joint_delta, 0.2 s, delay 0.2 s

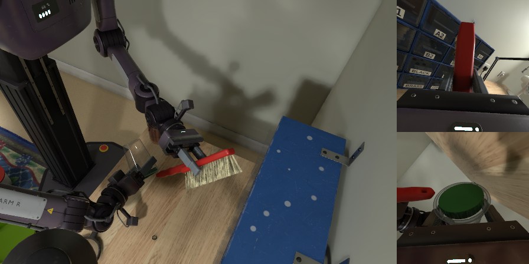R joints 38 50 -90 78 -10 52 -21, 409 -79 815, 1 98 -18, -64 -13 -76, 77. L joints 1 -3 -32 87 3 0 -154, 597 -88 954, 87 -48 -2, -42 -77 48, 36. Torso joints 783. Camera 718 -450 1546, -23 60 -77, 90 44 7

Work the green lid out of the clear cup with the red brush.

R500500501499500500501497 L494502497500500500501490
